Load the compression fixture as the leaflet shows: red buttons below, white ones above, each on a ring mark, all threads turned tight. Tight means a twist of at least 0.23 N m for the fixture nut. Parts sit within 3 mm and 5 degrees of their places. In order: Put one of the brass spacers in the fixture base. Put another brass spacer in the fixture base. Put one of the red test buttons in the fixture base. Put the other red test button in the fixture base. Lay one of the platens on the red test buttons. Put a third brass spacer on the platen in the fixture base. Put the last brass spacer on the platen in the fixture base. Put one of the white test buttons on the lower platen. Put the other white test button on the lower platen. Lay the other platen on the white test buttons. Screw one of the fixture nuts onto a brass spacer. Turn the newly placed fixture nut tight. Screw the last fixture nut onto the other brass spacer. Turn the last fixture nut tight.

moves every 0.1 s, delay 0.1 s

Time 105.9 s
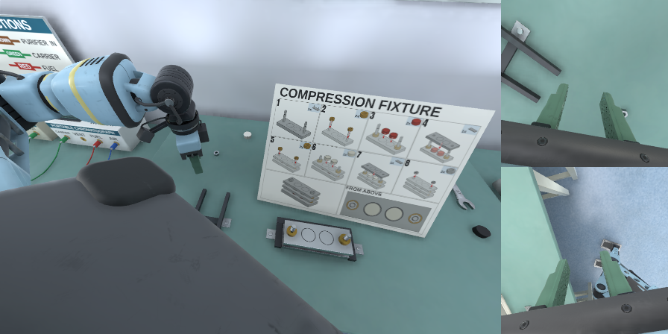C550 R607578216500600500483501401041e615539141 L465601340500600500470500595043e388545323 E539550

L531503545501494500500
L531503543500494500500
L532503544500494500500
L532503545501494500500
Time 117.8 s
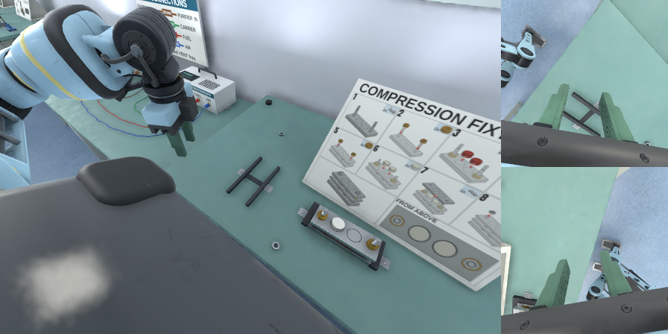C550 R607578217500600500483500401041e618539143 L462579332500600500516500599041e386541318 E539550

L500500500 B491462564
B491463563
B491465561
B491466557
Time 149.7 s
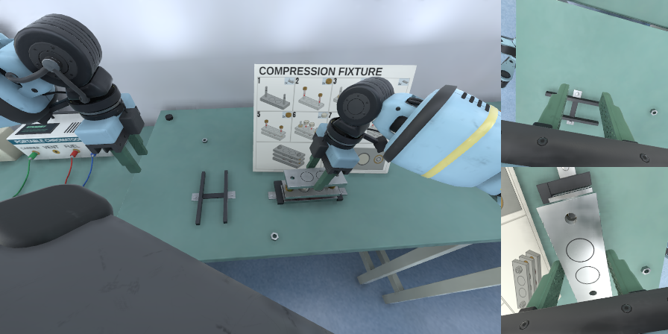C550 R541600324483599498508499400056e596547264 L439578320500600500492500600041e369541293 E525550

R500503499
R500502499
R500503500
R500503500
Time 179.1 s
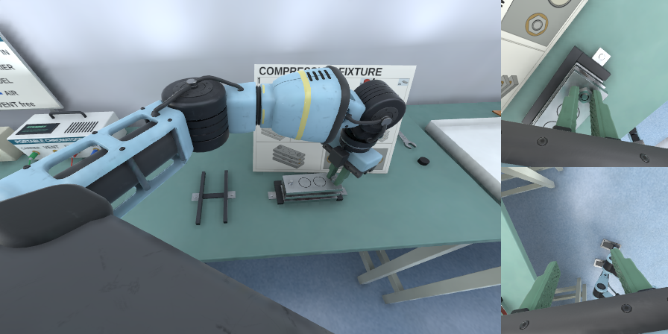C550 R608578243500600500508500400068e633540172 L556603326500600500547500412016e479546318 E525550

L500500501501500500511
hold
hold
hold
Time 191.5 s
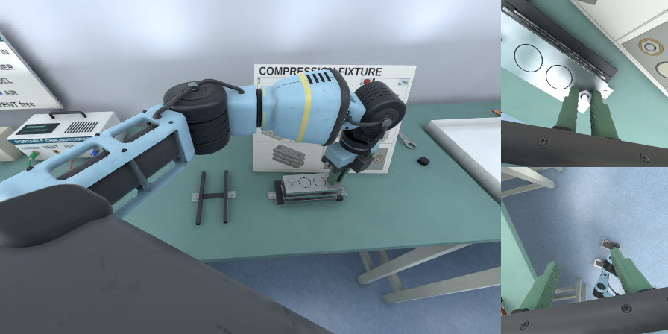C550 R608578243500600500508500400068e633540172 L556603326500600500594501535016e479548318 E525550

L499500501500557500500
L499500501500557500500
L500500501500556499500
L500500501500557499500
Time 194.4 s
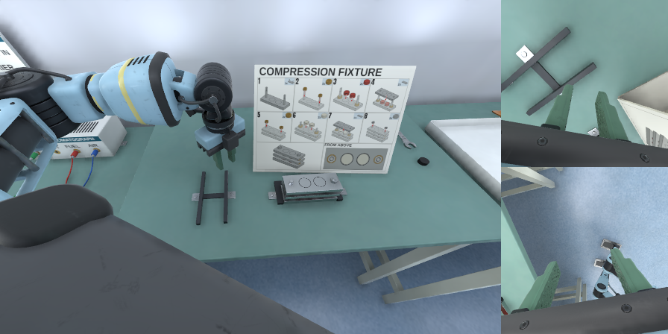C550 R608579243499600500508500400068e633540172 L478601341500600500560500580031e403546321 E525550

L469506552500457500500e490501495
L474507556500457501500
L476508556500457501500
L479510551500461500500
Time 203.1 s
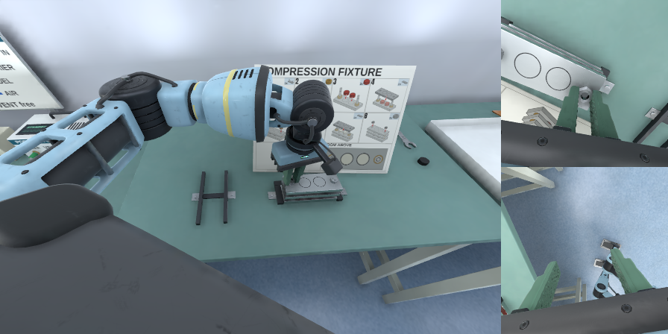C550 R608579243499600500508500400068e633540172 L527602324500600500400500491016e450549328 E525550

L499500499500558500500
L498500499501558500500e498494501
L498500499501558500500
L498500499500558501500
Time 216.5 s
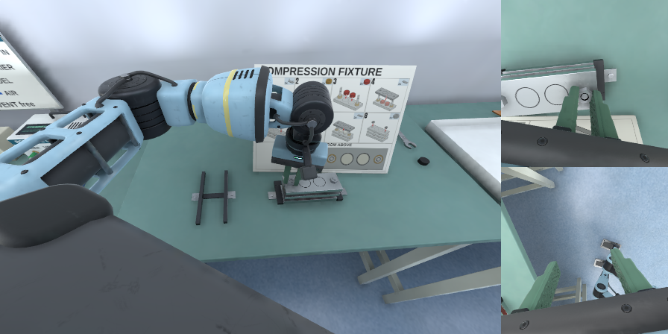C550 R608578243500600500508500400068e633540172 L527602324500600500411500546016e450549328 E525550

L499500500501557500500
L499500500500557500500e500495500
L499500500500558501500
L499500500500558501500
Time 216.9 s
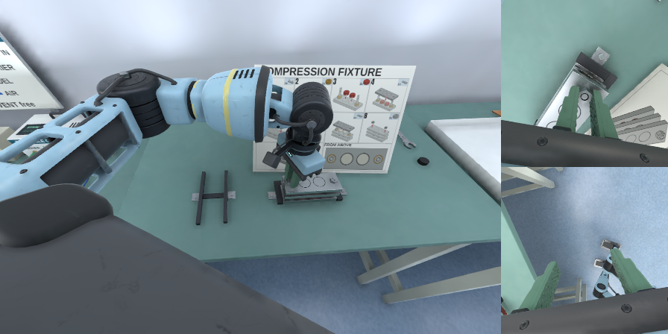C550 R608579243500600500508500400068e633540172 L527603324500600500478500598016e450547328 E525550

L499500500500558500500
L499500500501557500500
L499500500501557500500
L499500500501558500500
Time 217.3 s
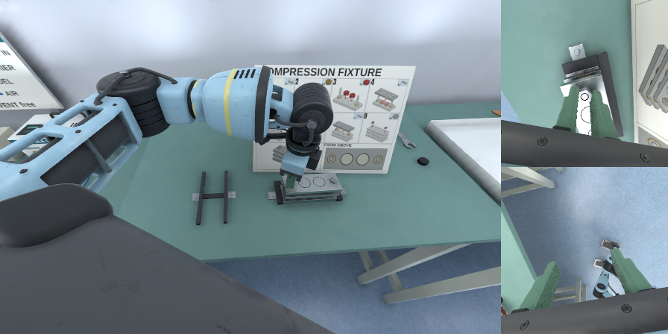C550 R608579243499600500508500400068e633540172 L527603324500600500560500580016e450547328 E525550

L499500501500558500500
L499500501500558500500
L499500501501558500500e499495501
L499500501501558500500
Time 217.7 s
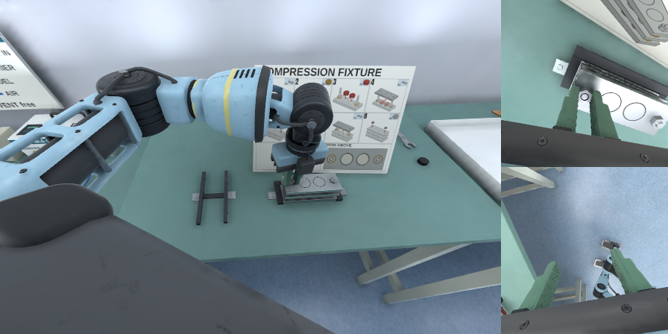C550 R608579243500600500508500400068e633540172 L527603324500600500600500504016e450546328 E525550

L500500501501557500500
L500500501501557500500
L500500501501558500500
L500500501501558500500
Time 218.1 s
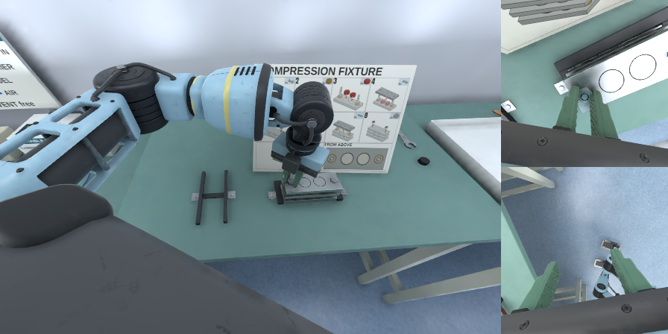C550 R608578243500600500508500400068e633540172 L527602324500600500575500434016e450545328 E525550

L500500501501544500500
L500500500500522500500
hold
hold
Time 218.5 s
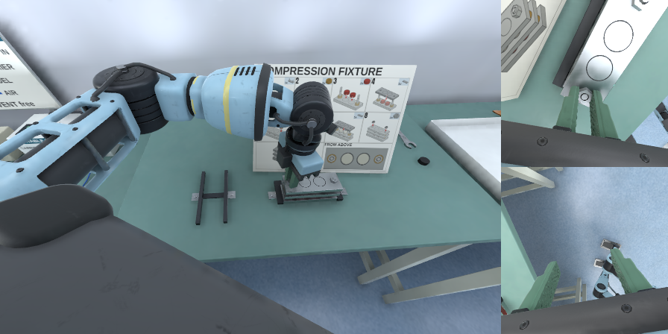C550 R608578243500600500508500400068e633540172 L526602324500600500533500406016e450545328 E525550

L500500500500500500511
hold
hold
hold
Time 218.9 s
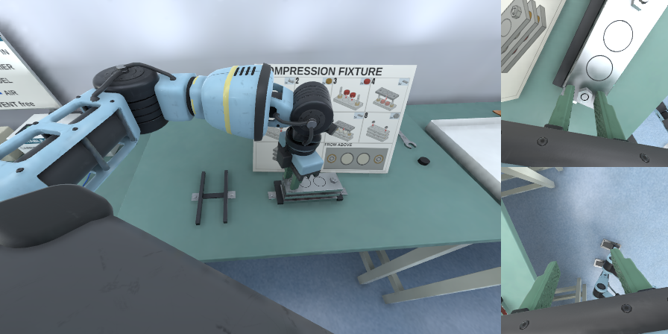C550 R608578243500600500508500400068e633540172 L526602324500600500533500405027e450545328 E525550

L500500500500496500500
L500500500500476500500e500497500
L500500500500454500500
L501500500500444500500
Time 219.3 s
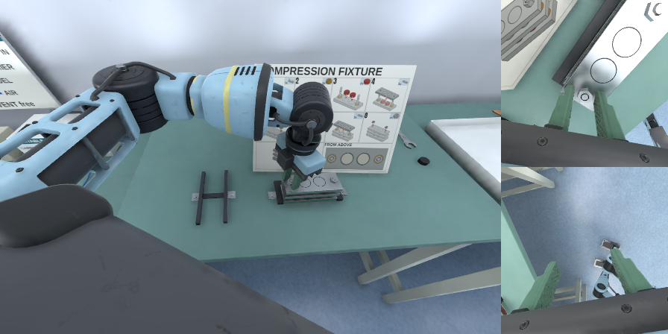C550 R608578243500600500508500400068e633540172 L526603324500600500564500423027e450545328 E525550

L500500500500442500500
L500500500500442500500
L500500500500442500500
L500500500500442500500
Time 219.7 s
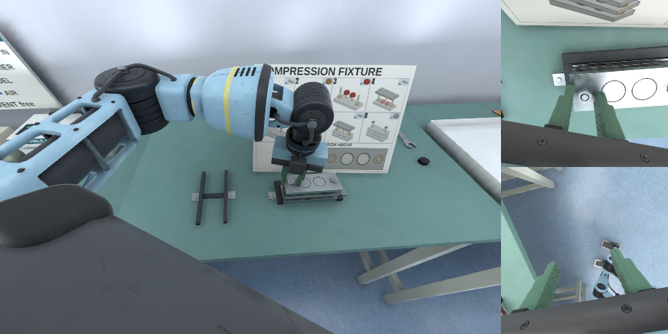C550 R608578243500600500508500400068e633540172 L527603324500600500600500499027e450546328 E525550

L500500500500442500500e499499500
L500500500500442499500
L500500500500443499500
L500501500499442500500
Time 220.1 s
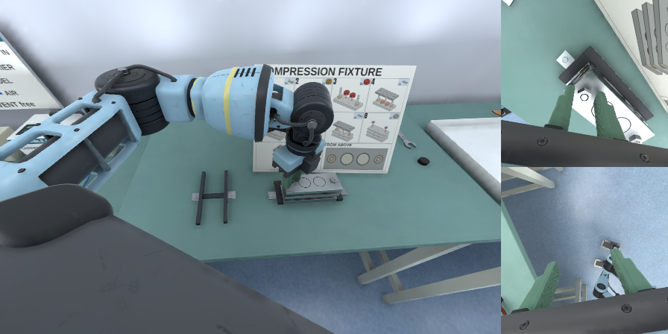C550 R608579243500600500508500400068e633540172 L527603324500600500565500576027e450547328 E525550

L500500500499442500500
L500500500500443500500
L500500500500443500500e500499500
L500500500500442500500
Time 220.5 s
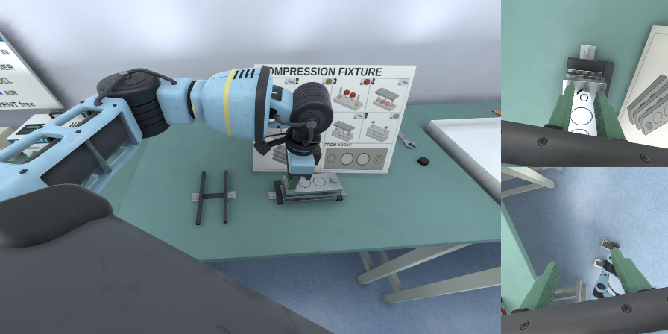C550 R608579243500600500508500400068e633540172 L527603324500600500484500599027e450547328 E525550

L500500500500442500500
L500500500500442500500
L500500500500442500500
L500500500500442500500
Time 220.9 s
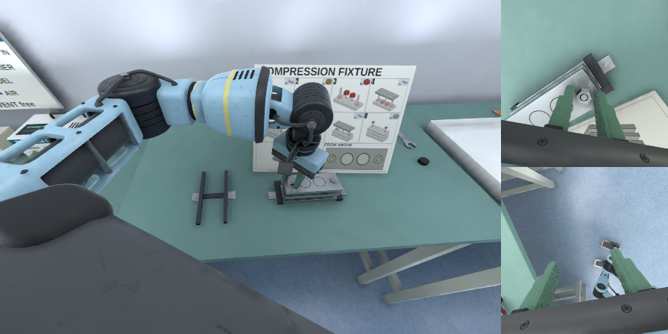C550 R608579243500600500508500400068e633540172 L527603324500600500414500550027e450549328 E525550

L500500500500443500500
L500500500500443500500e500500500
L500500500499442500500
L500500500499442500500
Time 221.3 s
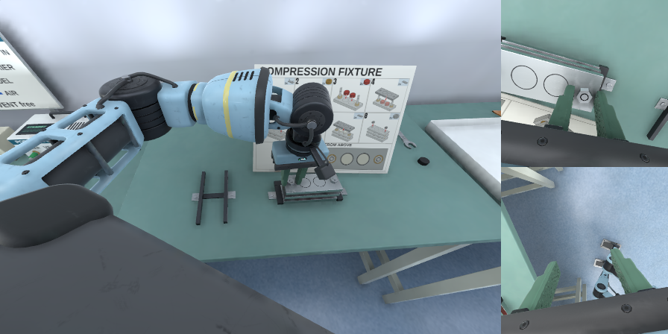C550 R608579243500600500508500400068e633540172 L527603324500600500406500467027e450549328 E525550

L500500500500446500500
L500500500500467500500
L500500500500488500500
L500500500
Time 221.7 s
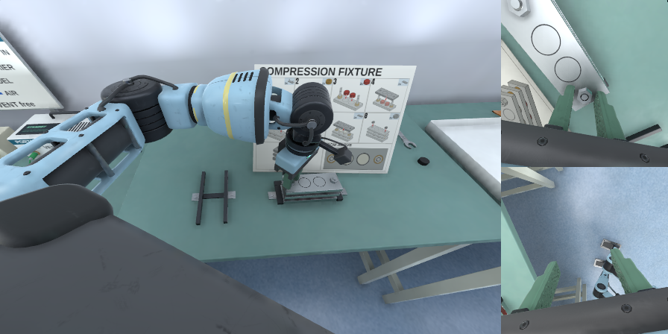C550 R608579243500600500508500400068e633540172 L527603324500600500435500424027e450551328 E525550

hold
L500500500500501500473
L500500500
L500500500500500500500
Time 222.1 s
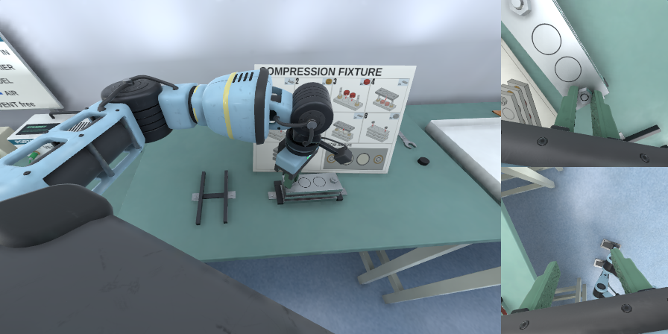C550 R608579243500600500508500400068e633540172 L527603324500600500434500424016e450551328 E525550

hold
L500500500500504500500
L500500500500524500500
L500500500500546500500
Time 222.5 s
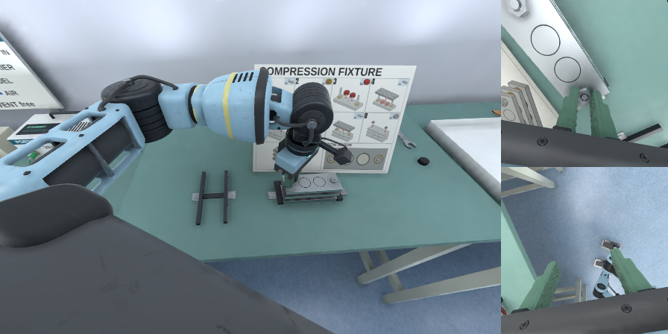C550 R608579243500600500508500400068e633540172 L527603324500600500429500429016e450551328 E525550

L500500500500555500500
L500500500500557500500
L500500500501558500500e501495500
L500500500501558500500
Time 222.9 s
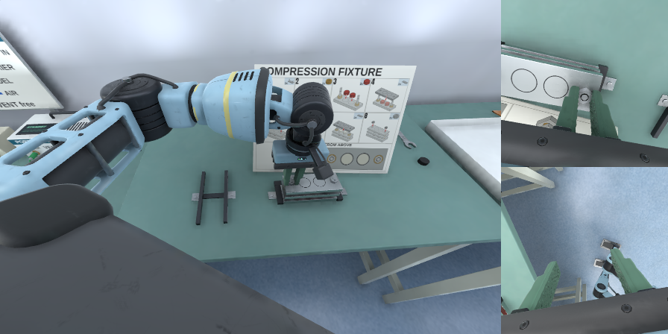C550 R608579243500600500508500400068e633540172 L527603324500600500401500515016e450549328 E525550

L500500500500558500500
L500500500500558500500
L500500500500558500500
L500500500500558500500
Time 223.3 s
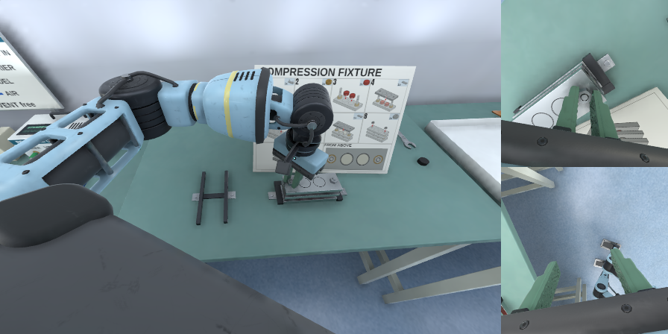C550 R608579243499600500508500400068e633540172 L527603324500600500448500585016e450549328 E525550

L500500500500558500500e499494501
L500500500500558500500
L500500500501557500500
L500500500501557500500
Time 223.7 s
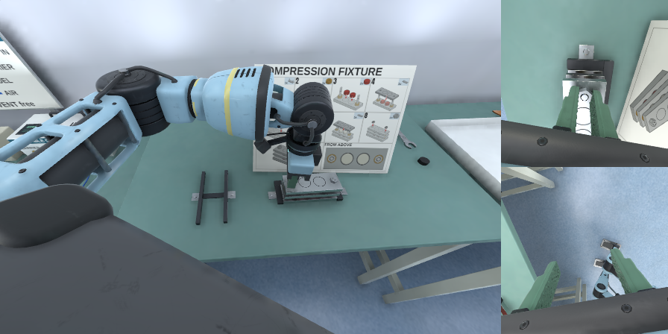C550 R608578243500600500508500400068e633540172 L527603324500600500532500595016e450547328 E525550

L500500500500558500500
L500500500500558500500
L500500500500558500500
L500500500500558500500
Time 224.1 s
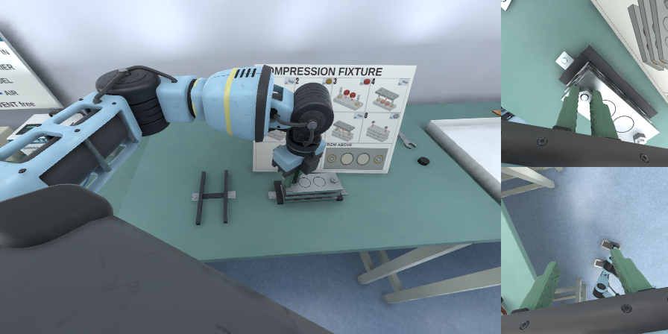C550 R608578243500600500508500400068e633540172 L527603324500600500593500536016e450546328 E525550

L500500500500557500500e499495500
L500500500500557500500
L500500500500558500500
L500500500500558500500
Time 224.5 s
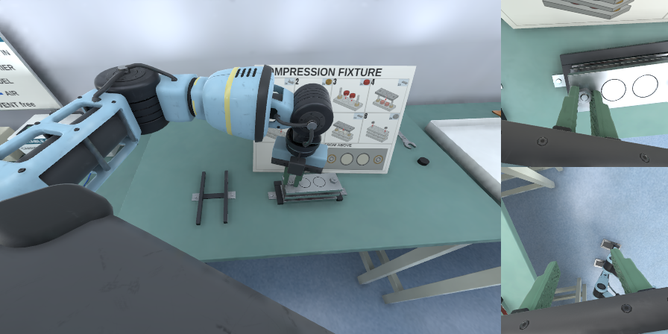C550 R608579243500600500508500400068e633540172 L527603324500600500588500452016e450546328 E525550

L500500500500558500500
L500500500500553500500
L500500500500533500500
L500500500500512500500
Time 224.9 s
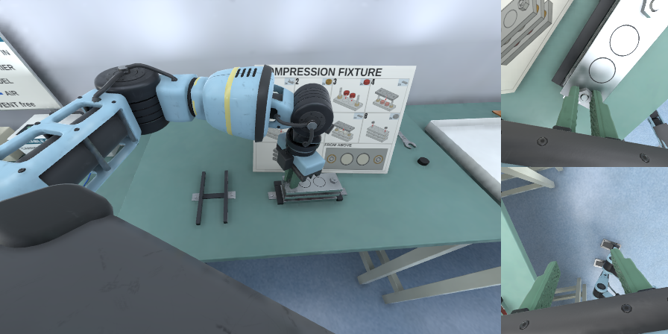C550 R608579243500600500508500400068e633540172 L527603324499600500534500406016e450546328 E525550

hold
hold
hold
L500500500500500500511
hold
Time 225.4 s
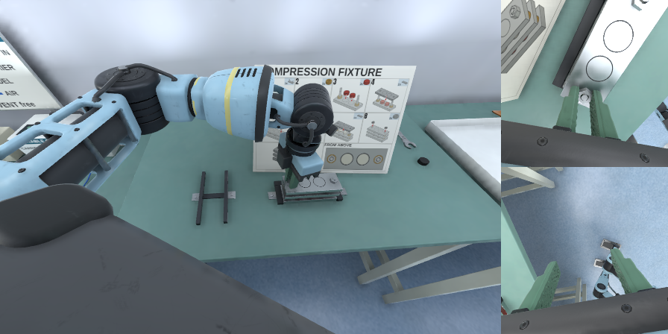C550 R608579243500600500508500400068e633540172 L527603324499600500532500405020e450546328 E525550

hold
hold
L500500500500499500500
L500500500500483500500
L500500500500459500500
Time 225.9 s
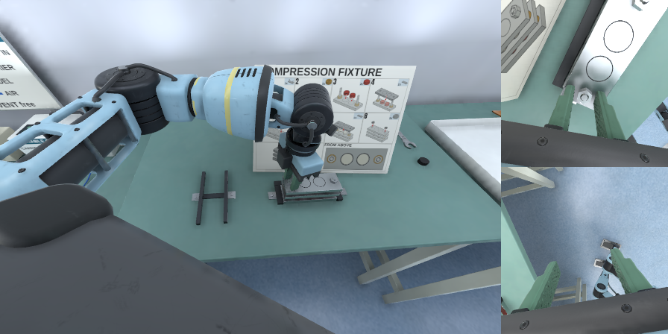C550 R608579243500600500508500400068e633540172 L527603324500600500542500409027e450546328 E525550

L500500500500446500500e500498500
L500500500500443500500
L500500500500442500500
L500500500500442500500
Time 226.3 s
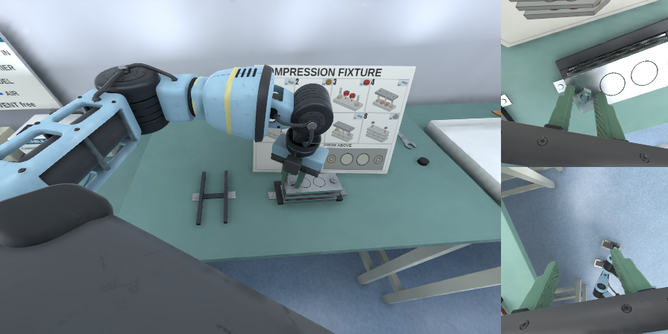C550 R608579243500600500508500400068e633540172 L527604324500600500596500471027e450546328 E525550

L500500500500442500500
L500500500500443500500
L500500500500442500500
L500500500500443500500e501500500
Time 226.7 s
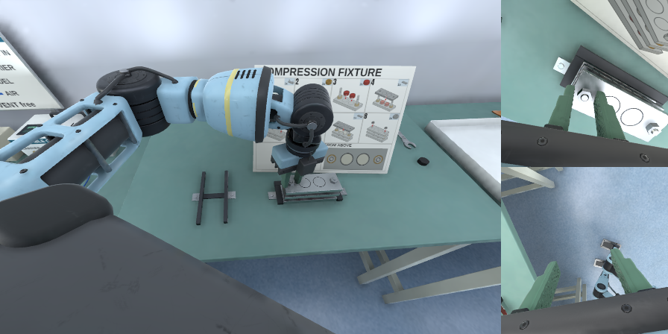C550 R608579243500600500508500400068e633540172 L527603324500600500584500555027e450547328 E525550

L500500500500443500500
L500500500500442500500
L500500500500442500500
L500500500500443500500
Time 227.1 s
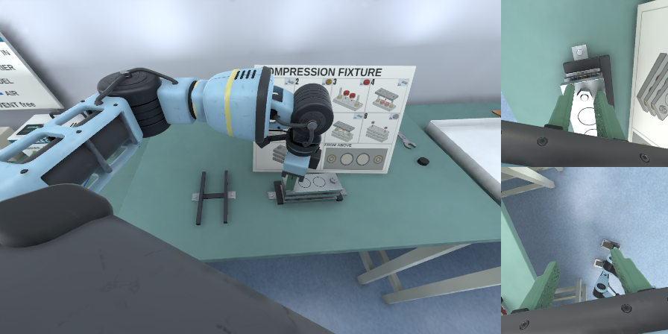C550 R608579243500600500508500400068e633540172 L527603324500600500512500599027e450548328 E525550

L500500500500442500500
L500500500500442500500e500499500
L500500500500442500500
L500500500500443500500
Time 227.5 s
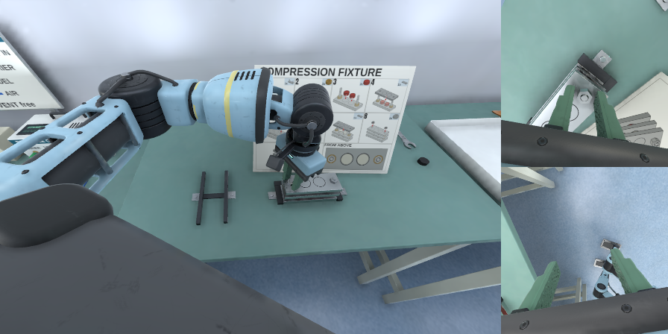C550 R608579243500600500508500400068e633540172 L527603324500600500431500573027e450548328 E525550

L500500500500443500500
L500500500500442500500
L500500500500442500500
L500500500500442500500
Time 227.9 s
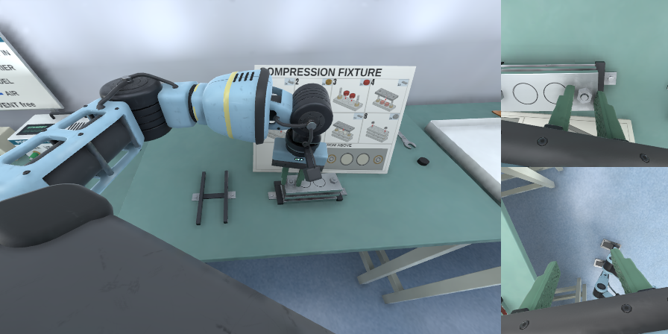C550 R608579243500600500508500400068e633540172 L527603324500600500400500495027e450550328 E525550

L500500500500442500500e501500500
L500500500500443500500
L500500500500460500500
L500500500500483500500
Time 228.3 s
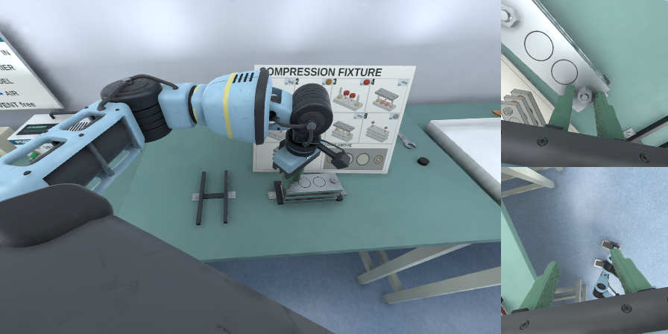C550 R608579243500600500508500400068e633540172 L527603324500600500432500427027e450551328 E525550

hold
hold
L500500500500500500473
hold
hold
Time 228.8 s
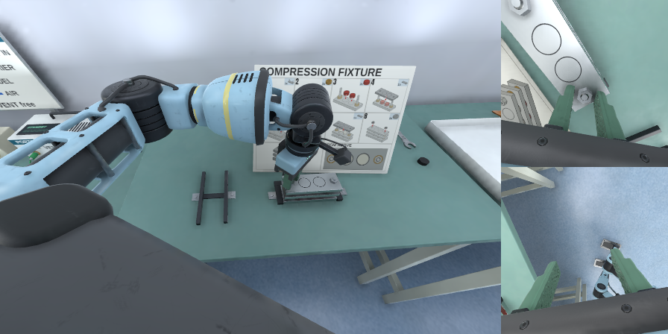C550 R608579243500600500508500400068e633540172 L527603324500600501435500424018e450551328 E525550

hold
L500500500500501500500
L500500500500518500500
L500500500500541500500
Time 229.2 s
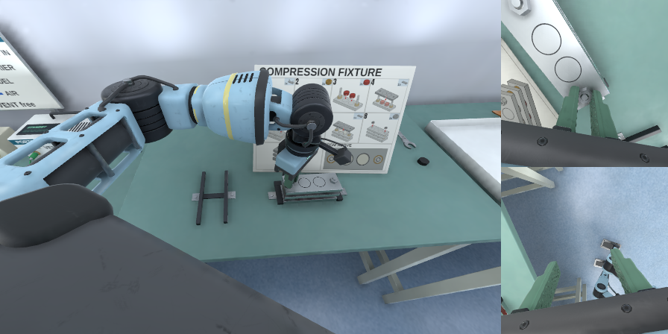C550 R608579243500600500508500400068e633540172 L527603324500600501432500427016e450551328 E525550

L500500500500554500500
L500500500500558500500
L500500500500559500500
L500500500500558500500
